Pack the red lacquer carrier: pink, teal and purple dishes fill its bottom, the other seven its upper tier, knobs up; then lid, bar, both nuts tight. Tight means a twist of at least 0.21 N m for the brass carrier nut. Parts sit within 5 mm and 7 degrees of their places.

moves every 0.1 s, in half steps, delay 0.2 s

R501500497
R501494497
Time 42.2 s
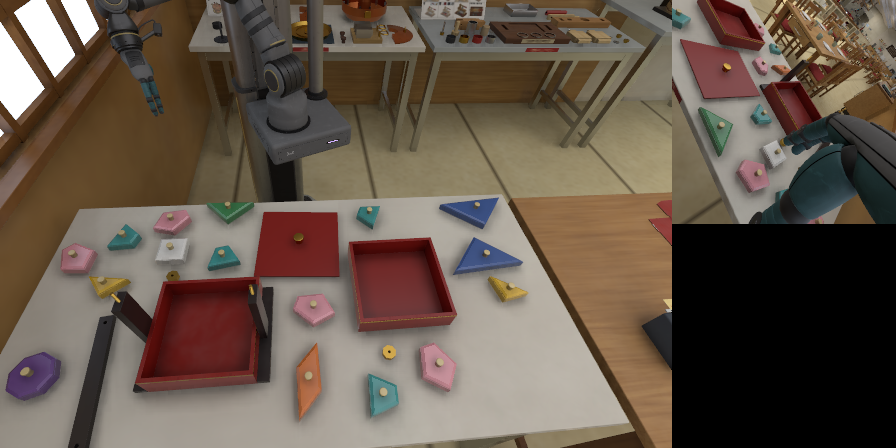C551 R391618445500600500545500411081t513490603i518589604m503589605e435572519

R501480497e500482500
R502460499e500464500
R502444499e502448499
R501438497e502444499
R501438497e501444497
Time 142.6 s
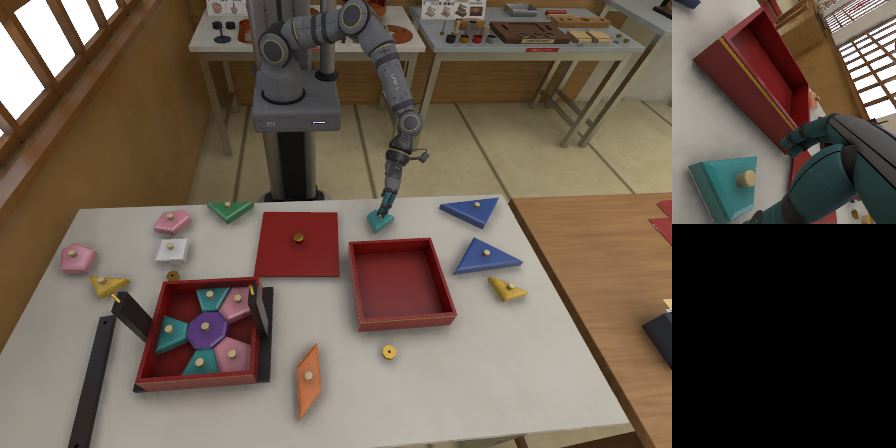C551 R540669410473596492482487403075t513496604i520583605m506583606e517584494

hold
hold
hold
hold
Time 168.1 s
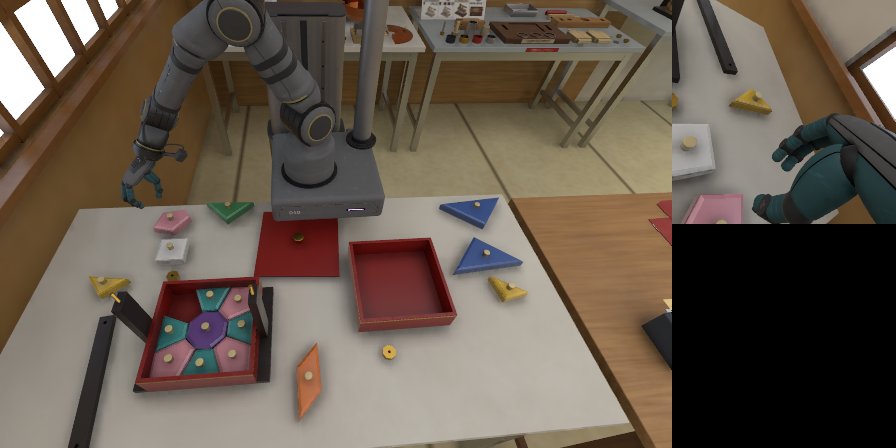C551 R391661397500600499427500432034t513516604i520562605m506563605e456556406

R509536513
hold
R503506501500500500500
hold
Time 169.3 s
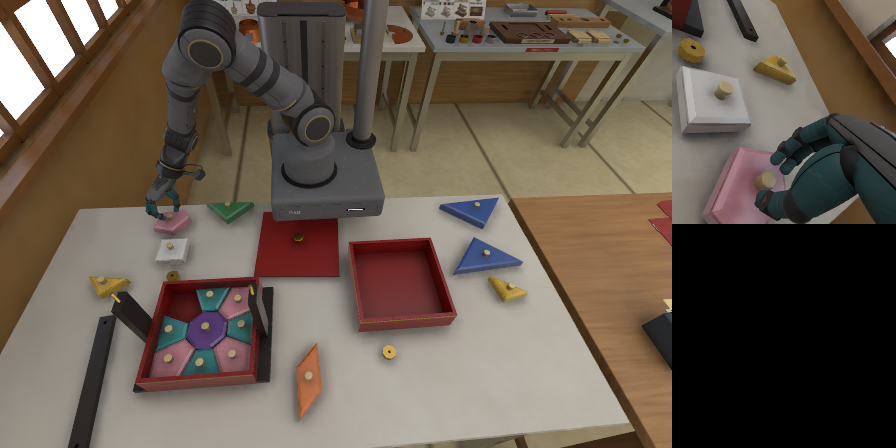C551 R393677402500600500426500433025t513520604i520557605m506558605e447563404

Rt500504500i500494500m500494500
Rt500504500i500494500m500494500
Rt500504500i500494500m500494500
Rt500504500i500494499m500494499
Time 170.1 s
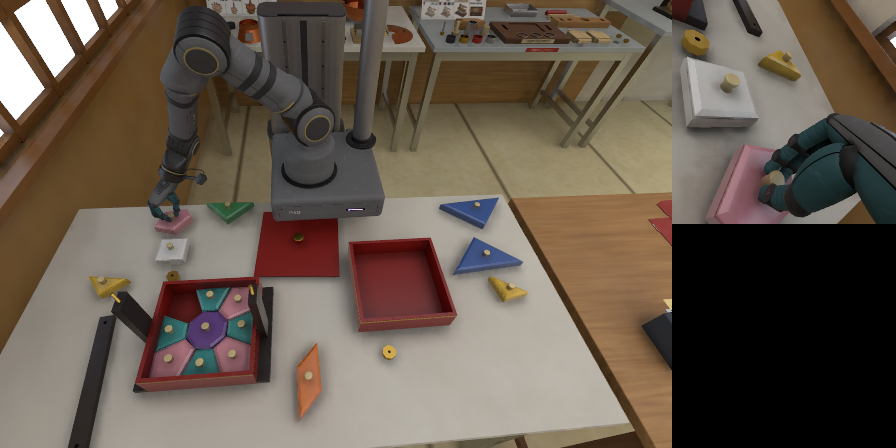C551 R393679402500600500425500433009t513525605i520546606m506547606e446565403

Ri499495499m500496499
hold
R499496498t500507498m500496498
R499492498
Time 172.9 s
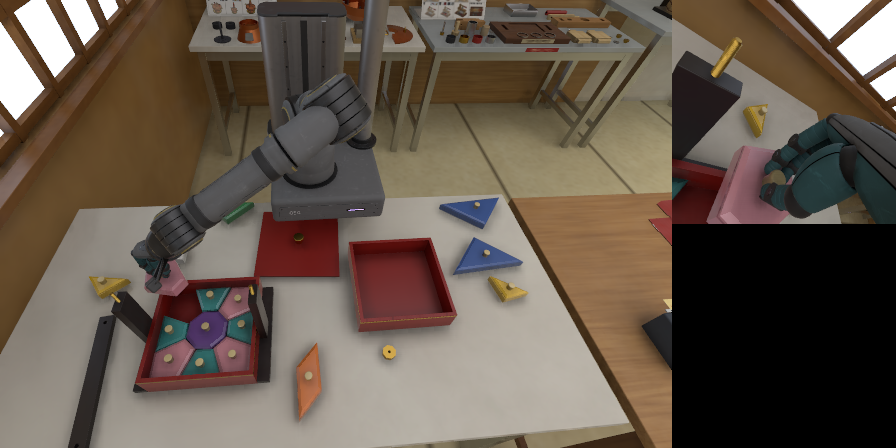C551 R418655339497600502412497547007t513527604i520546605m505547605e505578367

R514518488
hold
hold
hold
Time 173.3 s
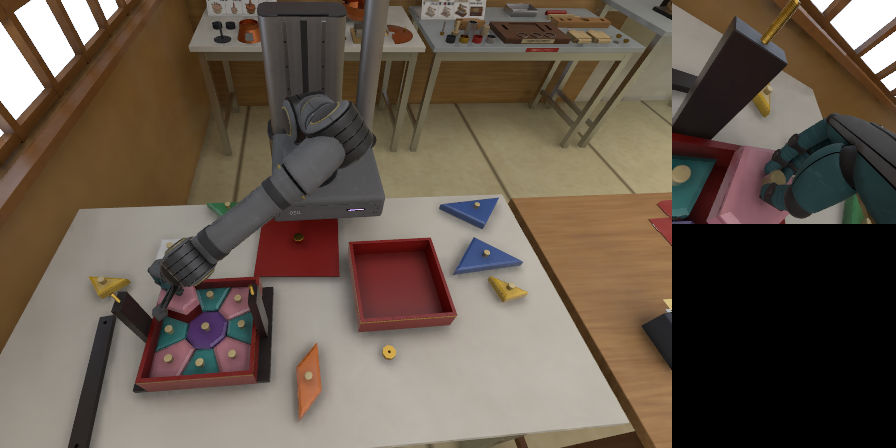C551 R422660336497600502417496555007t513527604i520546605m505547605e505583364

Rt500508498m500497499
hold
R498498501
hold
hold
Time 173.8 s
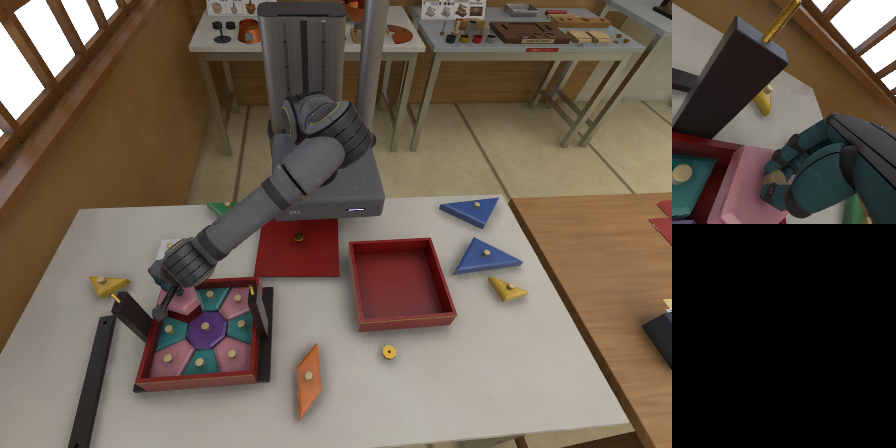C551 R422660336497600502417497555007t512527604i520546606m505547605e505583364

R496502500501504502500
R495506498502508504500
R495516498502508504500
R497522499
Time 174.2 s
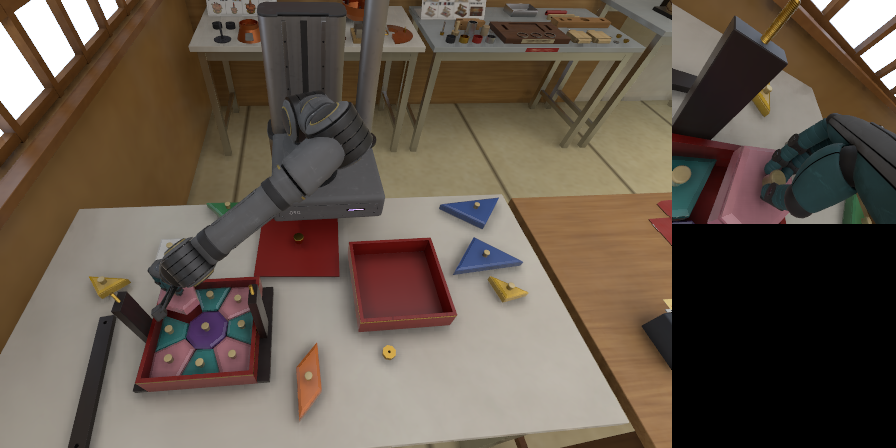C551 R422661336496600502418496557007t512527604i520546606m505547605e505583364

R495530503
R494534506
R492536507
R496536505
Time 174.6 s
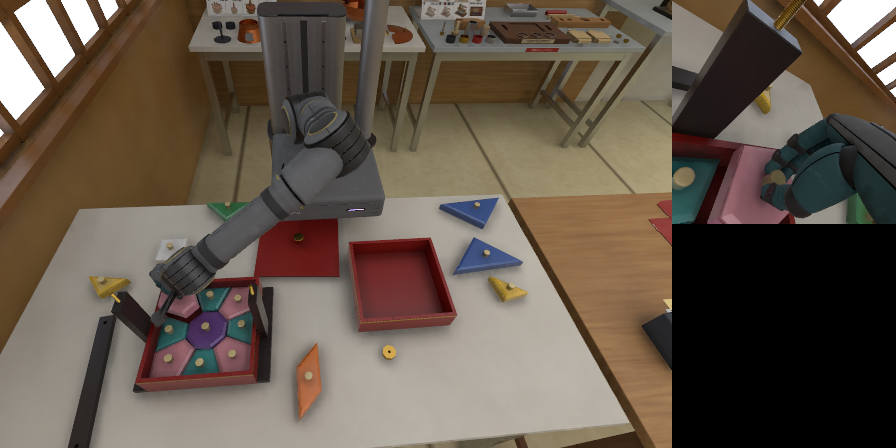C551 R421665336496600503419495558007t512527604i520546606m505547605e504587362

R497538504
R499540503
R500536500
R500530500
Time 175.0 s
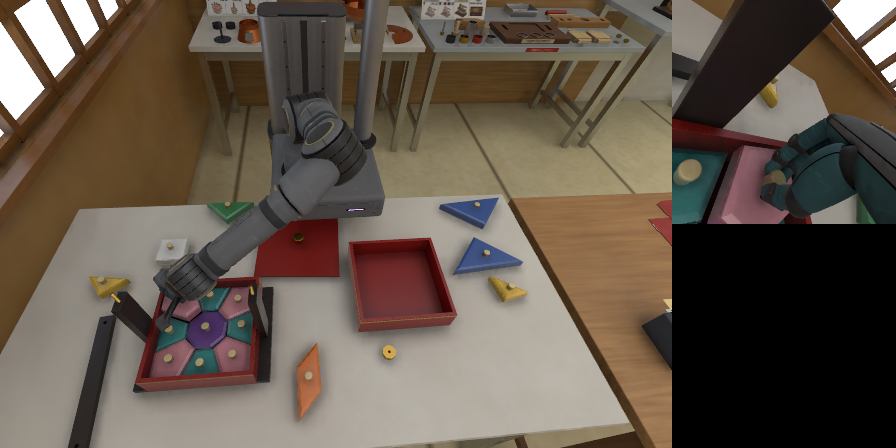C551 R420672337496600503419495558007t512527604i520546606m505547605e503590361

R500520500
hold
R500504500
Rt502508498i499495498
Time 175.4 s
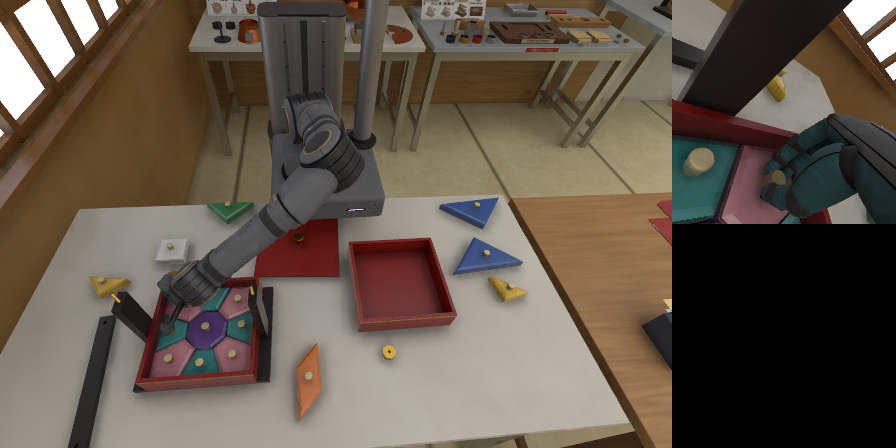C551 R420676337496600503419495558007t512527604i520546606m505547605e503592360

hold
hold
R500498500
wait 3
R499502498500502500500t501504499i499497499m500498499
R499502498500504500500t500501500i500499500m500499500
Rt500499500i500501500m500501500
R500496500500504500500t500498500i500502500m500502500
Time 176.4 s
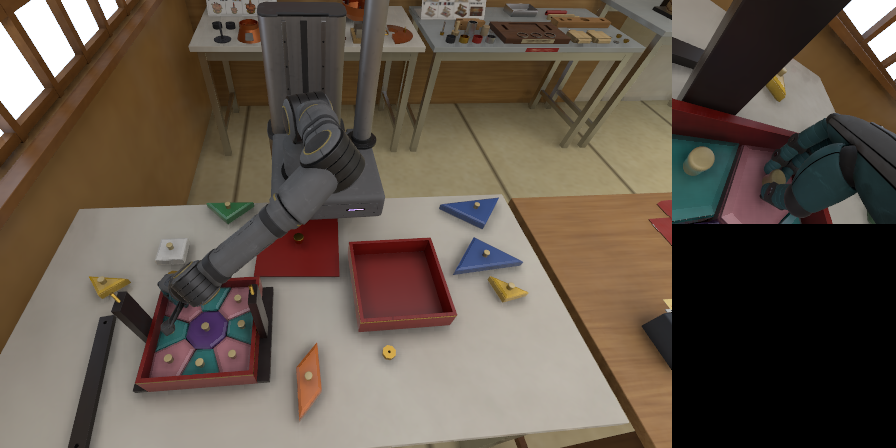C551 R420676337496600503419495559007t512527604i521546605m505547605e503592360

R500480500t500498500i500502500m500502500
R505458502t500497500i500503500m500503500
R533442507500494500500t500492500i501511499m500510499
R567436514499486498500t501491500i499513499m500511499
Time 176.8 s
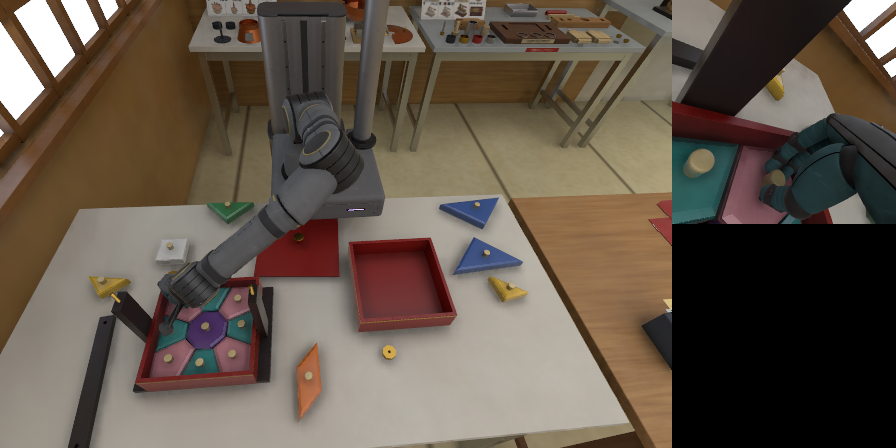C551 R420674336496600503420495560012t512525604i521549606m505550606e503591360

R601434522497478495500t501494500i499510500
R626436526494472489500t500499500
R642444529493468483500
R649458530491466480500
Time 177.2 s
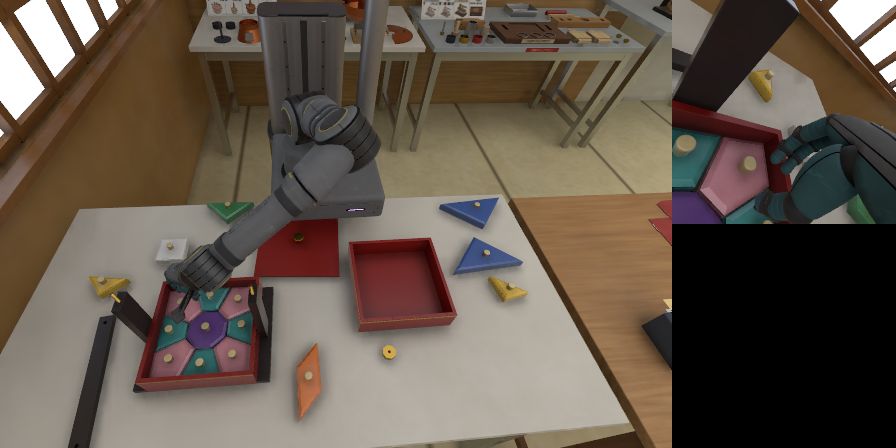C551 R429665338496600502417496555030t513517604i520560605m506560605e511583366

R653476530492466477500
R657494528494466476500
R658508525495466473500
R658516525495466473500
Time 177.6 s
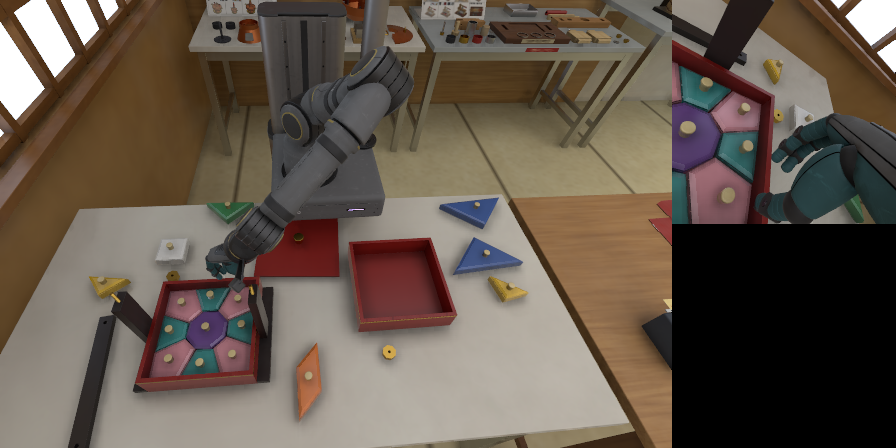C551 R457657343508600496407509536031t512518604i520561605m506561605e524565390

R658520523495466475500
R658522523498466476500
R657522521499466478500
R655522520500466479500
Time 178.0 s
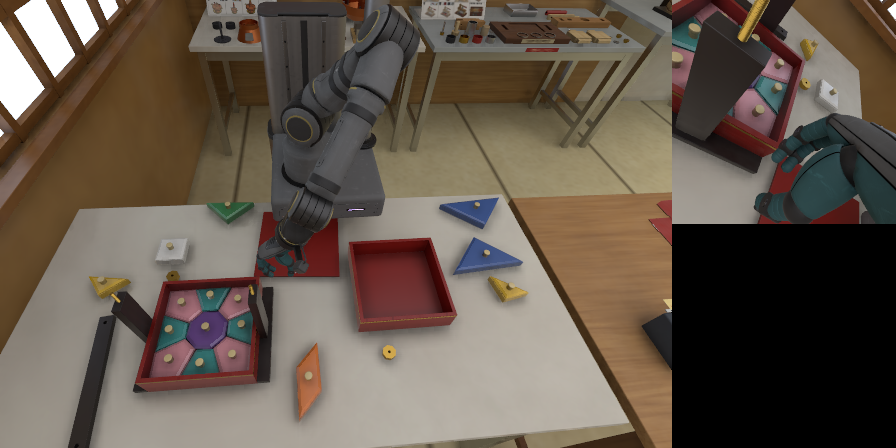C551 R480659347520598495404521520031t512518604i520561605m506561605e525560401

R640522519500468484500
R623520517500472488500
R595516512501480493500
R568512508500486496500
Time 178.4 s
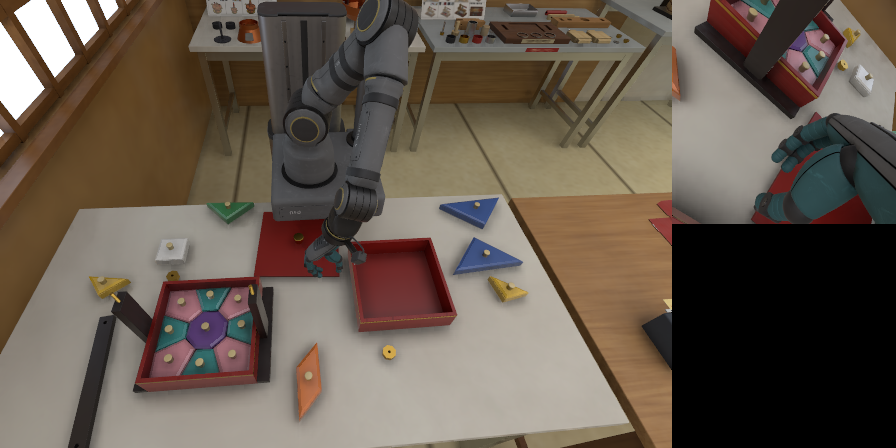C551 R508663351532595500405532499031t512518604i520561605m506561605e525557411

R539506504
R517502502
hold
hold
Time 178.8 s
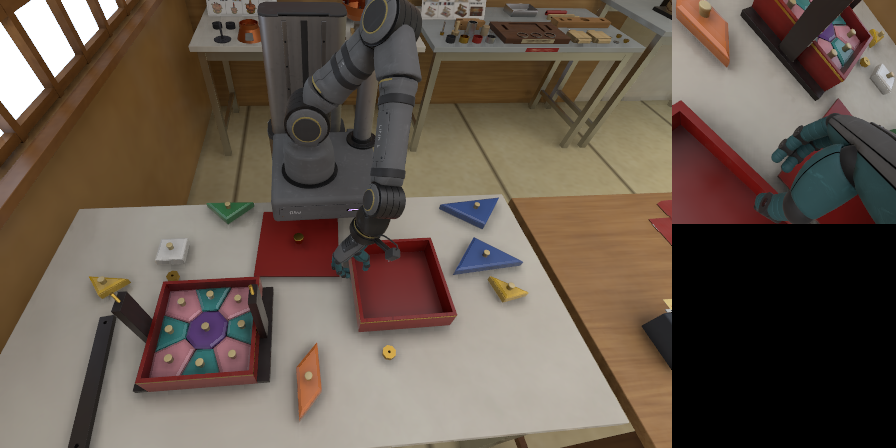C551 R519665352534594503406534492031t512518604i520561605m506561605e527558413

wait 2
Rt500497501i500504501m500501501
Rt500488502i499513502m500509502
Rt500479501i498519501m499518502
Rt500476498i498522498m498524500
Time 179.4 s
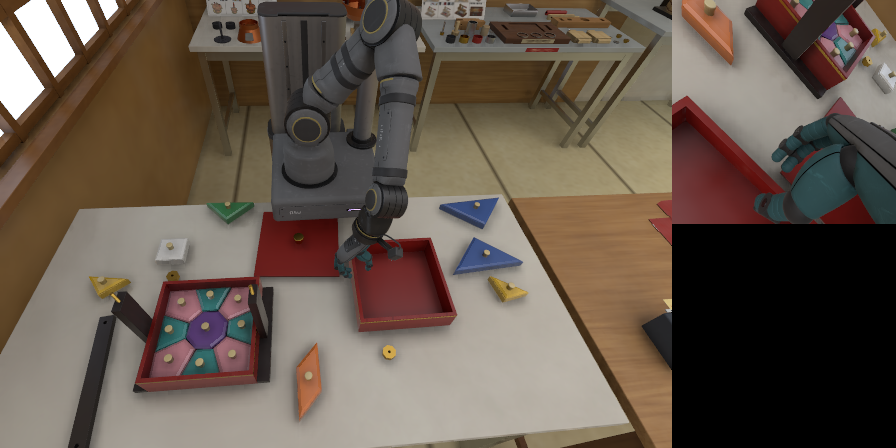C551 R519665352534594503406534492039t512514605i520567607m506564606e527558413

Ri499515497m498520498
Rm499511498
hold
hold
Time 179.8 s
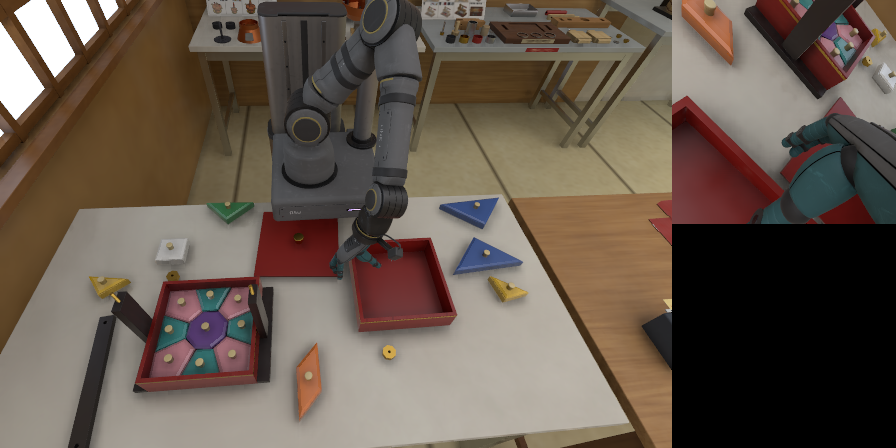C551 R519665352534594503406534492081t512491604i518588605m504588606e527558413

R499512498t500502501i499496501m500497500
R498524496t500508501i499490501m500492500
R496544497t500511501i500487501m500488500
R497560499t501511501i500489500m500488500
R497570499t501509500i500490500m500488500
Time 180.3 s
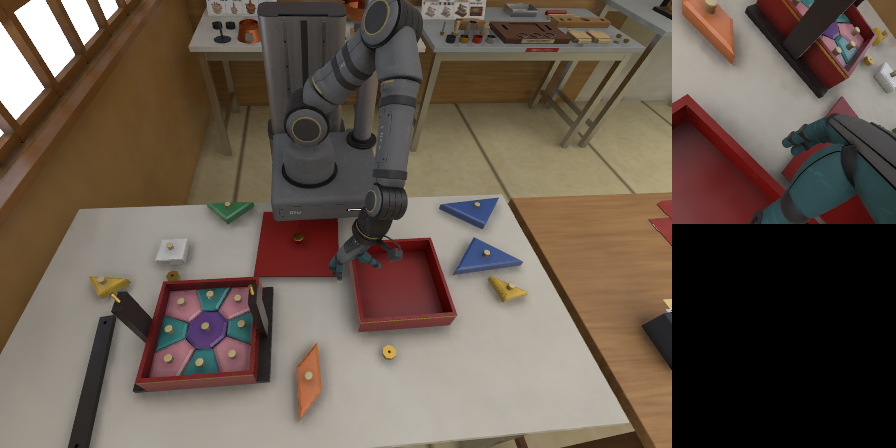C551 R519667352534594503406534492076t512494604i517581606m504584605e529560411

R497570499i500489500m500488500
R497560499t500503498i500489500m500488500
R498544501t499507500i500496500m500495500
R498526501t500511500i500495500m500495500
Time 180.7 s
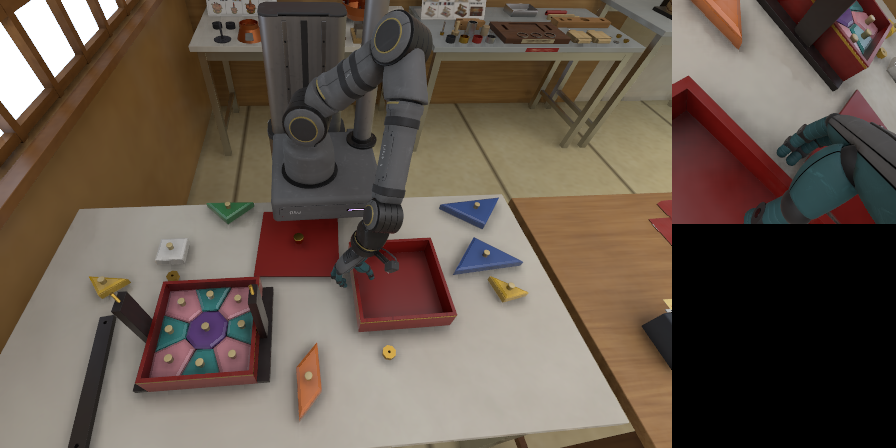C551 R519678352534594503406534492050t513505605i518567606m504568605e534566405

Rt500501500m500499500
Rt500504499i500493499m500496499
Ri500499500m500498500
Rt500505500i500501500
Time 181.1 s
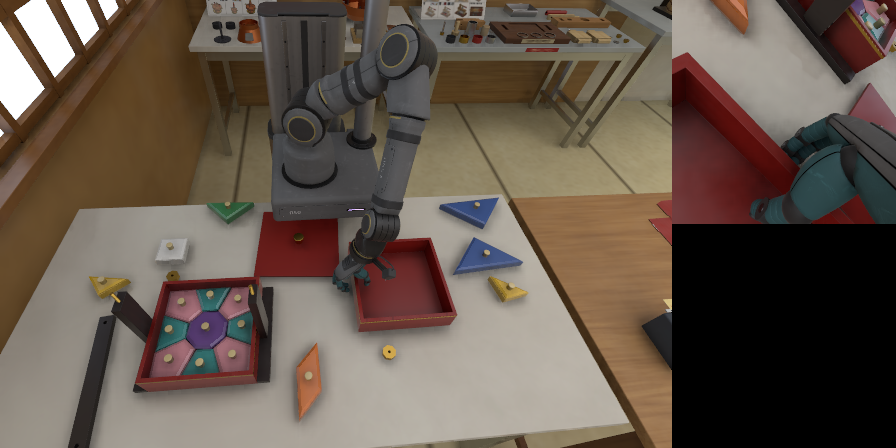C551 R519683352534594503406534492037t513513605i518562606m504563605e535568403

Rt500501500i500501500
Rt501510499i500491498m500497499
Rt500504500i500495500m500495500
Rt500504500i500496500
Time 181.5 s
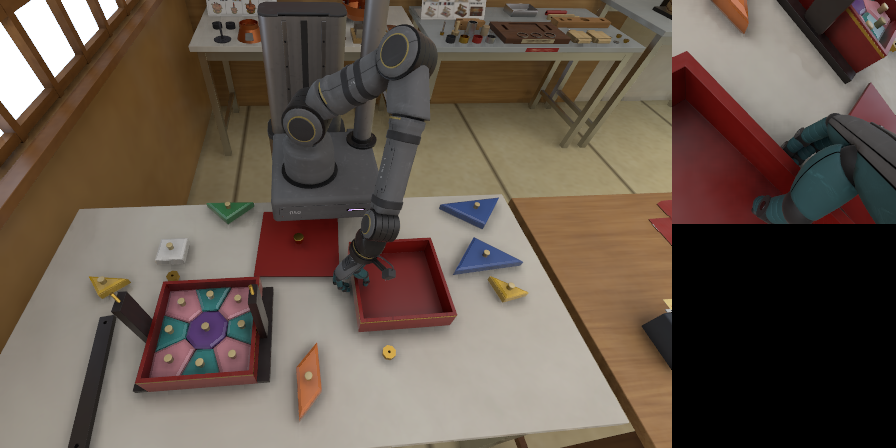C551 R519683352534594503406534492032t513515604i518560605m504561605e535568403

Rt499502501i500498501m500496501
Rt499503500i500496500m500495500
Rt500504500i500495500m500495500
Rt500505500i500499500m500494500
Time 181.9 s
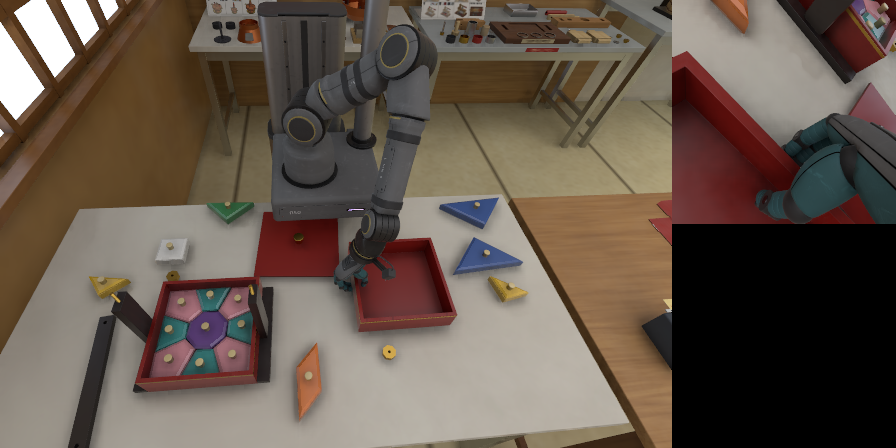C551 R519683352534594503406534492021t513521605i518554605m504556606e535568403

Rm500495500
Rt500504500m500499500
Rt500505500
Rt500505500
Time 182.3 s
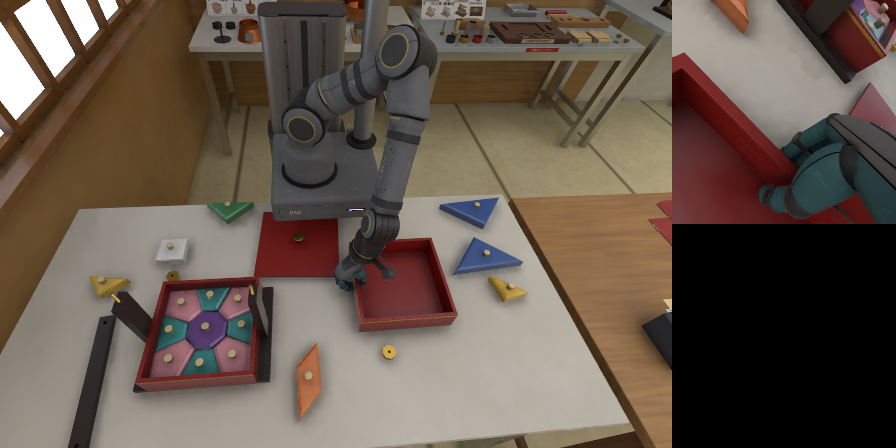C551 R519683352534594503406534492013t513526605i518552606m504550606e535568403

Rt500503499i500497499m500497499
Rt502516493i499487495m500492496
Rt504528485i499479491m500487494
Rt505533480i499477488m500486492
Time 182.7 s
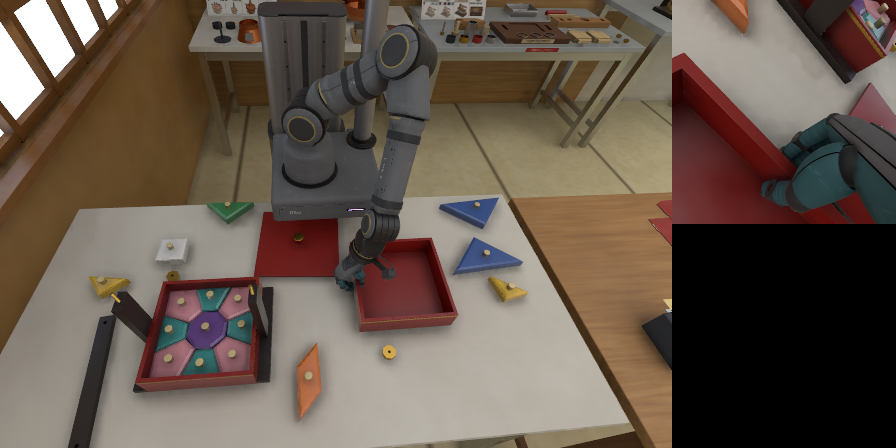C551 R519683352534594503406534492009t513530604i518551605m504551606e535568403

Ri500479489m501486493
hold
hold
R499490498t504531481
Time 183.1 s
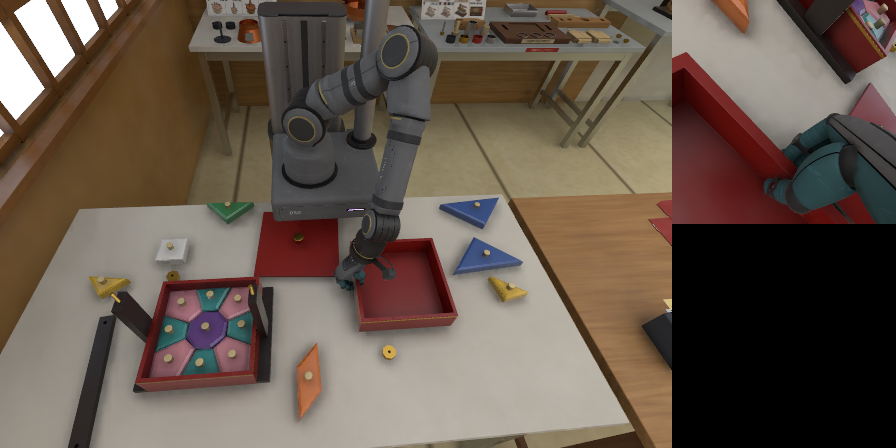C551 R519683352534594503406534491004t513532603i517548604m503549605e535568403

R499476498
R495458496501498497500t503530482i500480490
R492444493501496497500
R481434486501490497500
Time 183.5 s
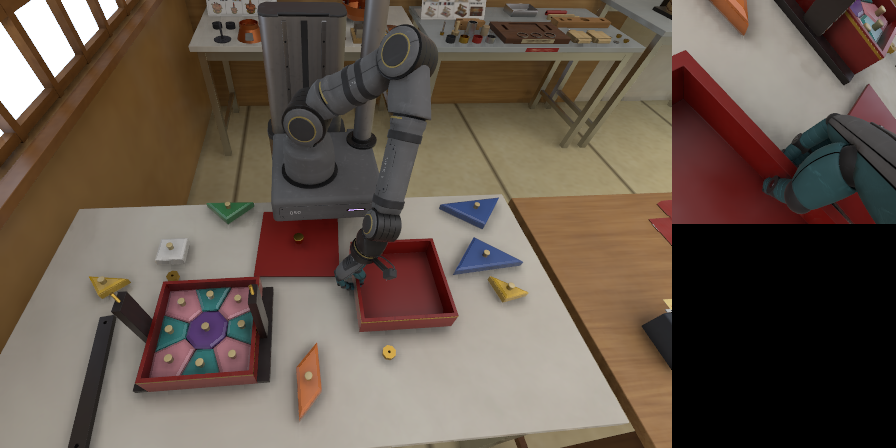C551 R519681352533594503406533491004t514532603i517548604m507549605e534567405

R467424473501484497500
R451418461501476497500
R441412450501468497500
R433410445501464497500
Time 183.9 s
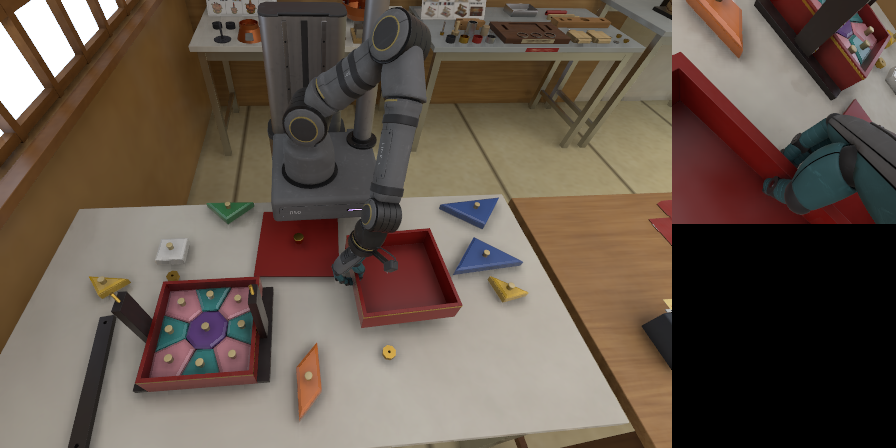C551 R517672350532594504406533487004t513532603i517547604m507549605e530562408

R431410444501462497500
R430410443501462497500
R429410441501462497500
R427410442501460497500t504530483i499481491m497485493
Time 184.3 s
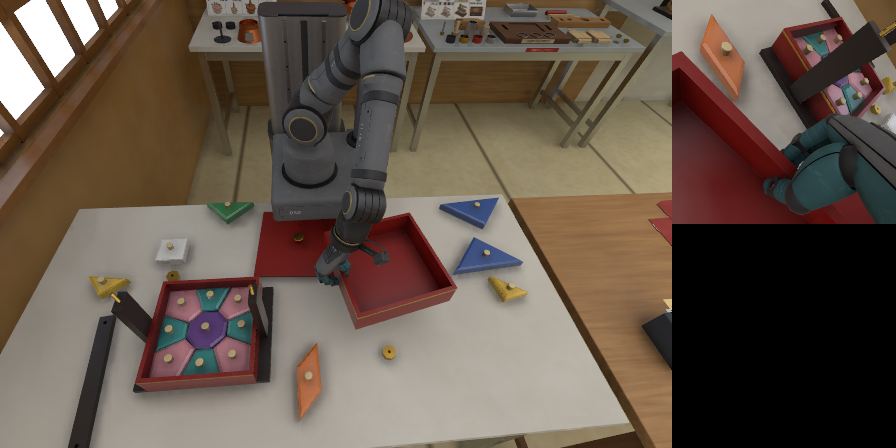C551 R507658342531594511411533470004t513532603i517547604m507549605e520555408

R427410442501460497500
R426410445501460497500
R426408449501460497500t504529484i499482491m502488494
R423410456501458497500t503527486i498483492m503491496
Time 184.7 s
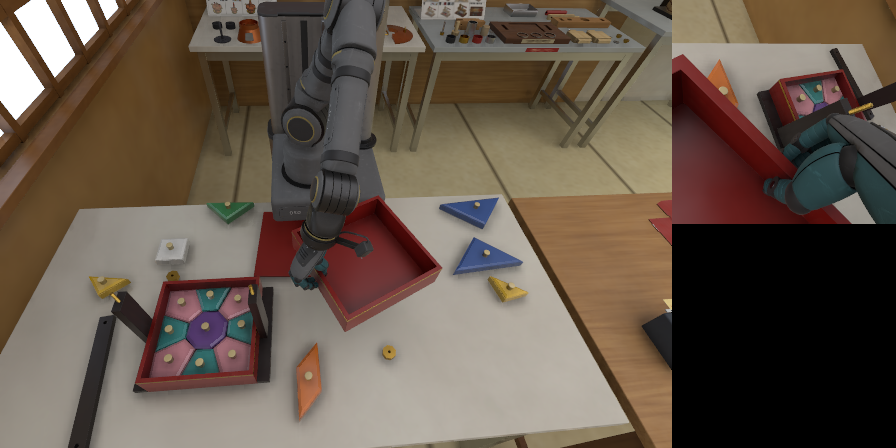C551 R494642332528594519421533448004t514532603i518548605m502548605e506549406

R419416465501456497500t501525487i499483492m502493496
R413430475501452497500t500524488i499484493
R410446486502450499500t497524489i494487494m500494497
R408464498502448499500t498524489i493489495m500492496
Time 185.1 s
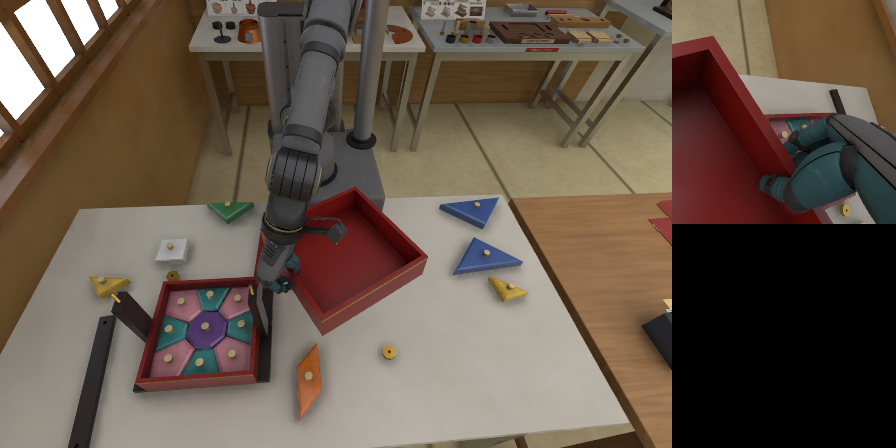C551 R481628324523594525436534431003t517531604i524547605m504547604e499548405

R408480507502448499500t500525488m501490496
R407490514502448499500t502525487i497485493m501489495
R408496519502448499500t502526486i498482491m501489495
R411500521504450498500t502528485i498481491
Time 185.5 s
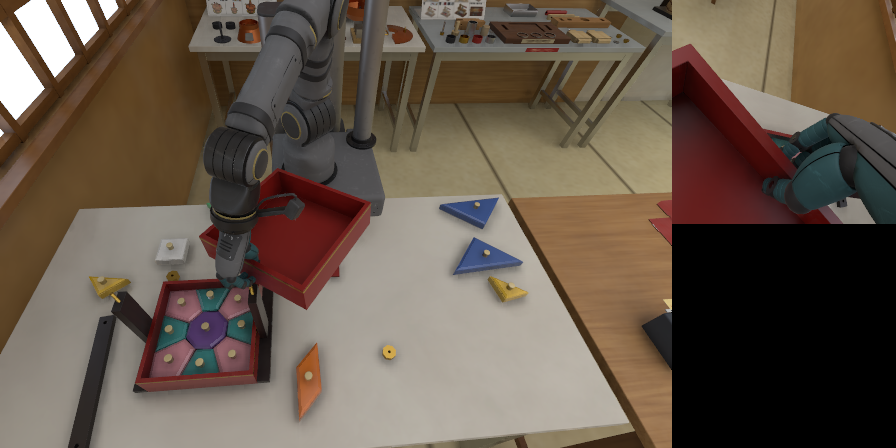C551 R466622324514594530459533415004t514532603i519549605m503549605e494548404

R416502521504452498500t502529484i499480490m501489494
R421504518504456498500m501488494
R427508517504462498500
R436510512504468500500
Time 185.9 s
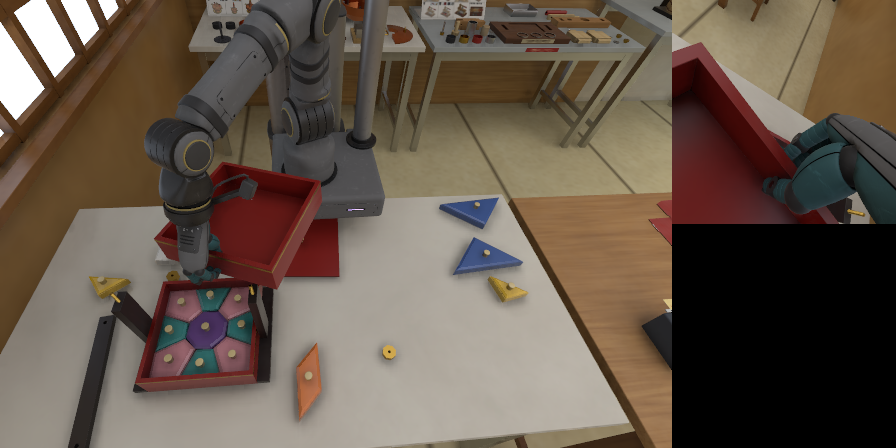C551 R451623328506594533484534407004t514532603i518548604m503548605e490549400

R446512509503472501500m502489495
R457510505503478501500
R465510503503482501500t502528485i499481491
R476506502
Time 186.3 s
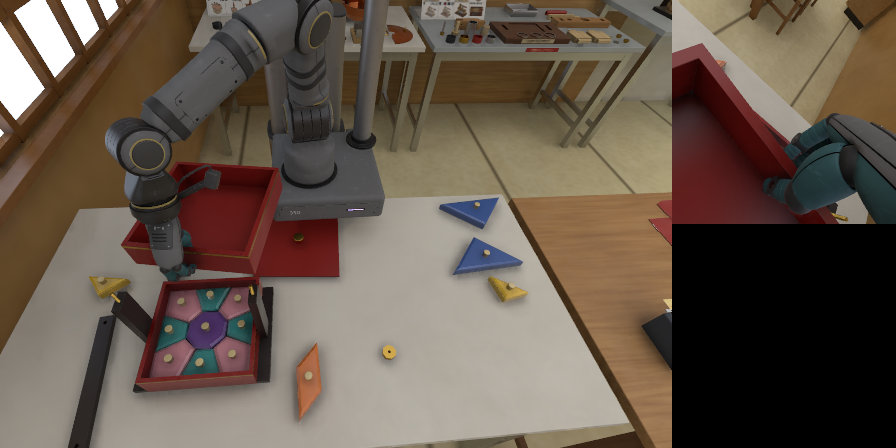C551 R441625330500594534501534406004t514532603i517548604m503548605e487551394

hold
Rt501527486i498483492
hold
Rt501526486i497484492m500489495
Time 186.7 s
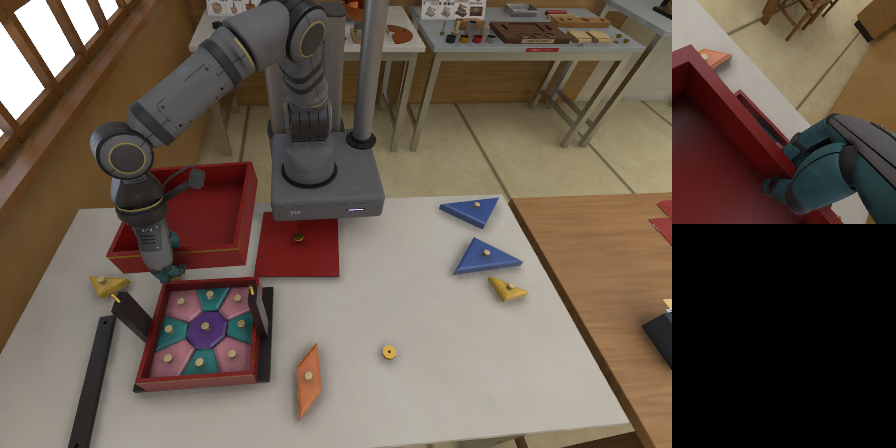C551 R437626330497594534507534406004t514532603i518548604m504548605e486552392

Rt501526487i495485493
R500498500t501526487i494488494m500489495
R499502498504498503500
R499506498503498505500t502525488
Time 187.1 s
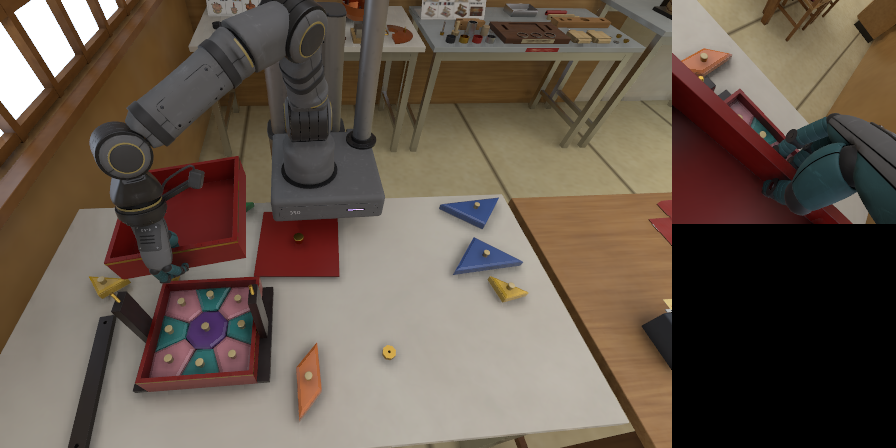C551 R437626330497594534507534406004t513531604i524545604m504549605e486552392

R499514498504498507500t503526487i496486493
R499520498503498510500t504527486i497484492
R497526499504498511500t504528485i499483492m500489494
R496530497502498512500t505530484i500482491m500488494e511504492
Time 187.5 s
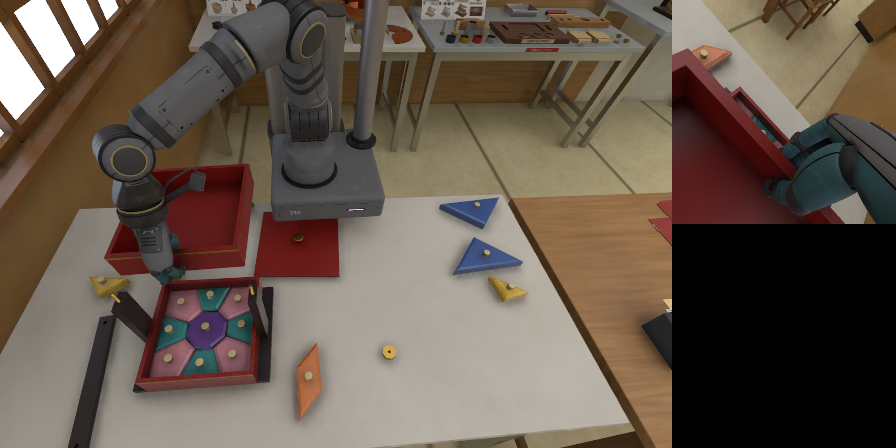C551 R437628330495594534507534406004t512531603i516547604m504548605e486552392

R496528497503498510500e510506490
R499528498m499488494e508506489
R499522498e504504491
R500516500e502504492
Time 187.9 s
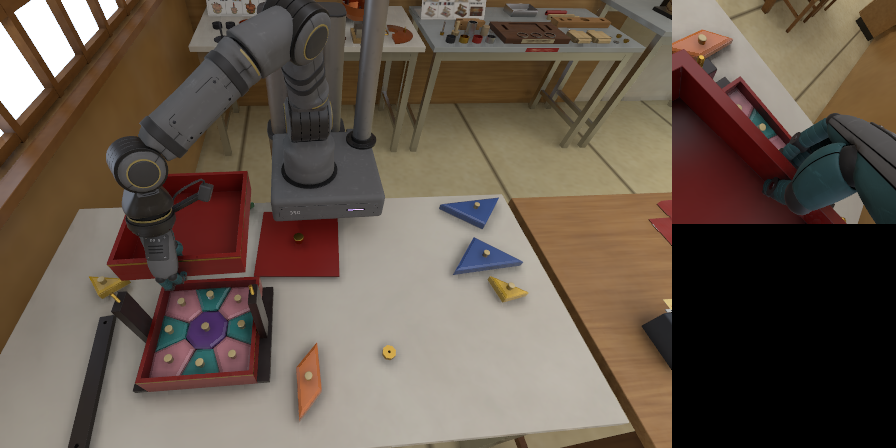C551 R436633330489593534506535406004t513531603i518547604m505548605e487553391

R500508500503500501500e503502494
Rt504529485i498483492e504502495
hold
hold
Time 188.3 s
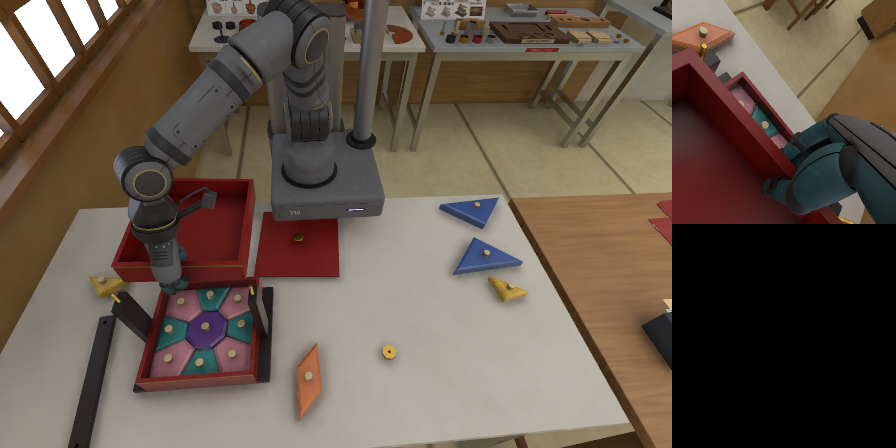C551 R436636330488593534506535407004t513531603i518547604m504548605e487553390

Rt504528485m500489494
hold
Rt503527486i498484492m500490495
R502498499503498496500
